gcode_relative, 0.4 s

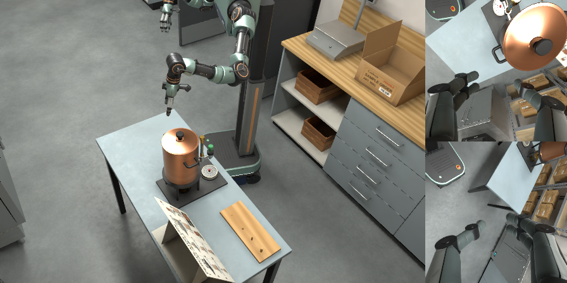R 415 -196 1206, 22 53 -82, 43 70 57, 35, tips 0 -27 145, 12 25 147, -12 25 147. L 502 573 1259, 18 -1 -98, 18 98 2, 60, tips 0 39 145, 12 -38 146, -12 -37 147. Base. Camera 617 1827 2363, -17 -66 -73, -98 22 3

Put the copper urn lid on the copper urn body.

M2
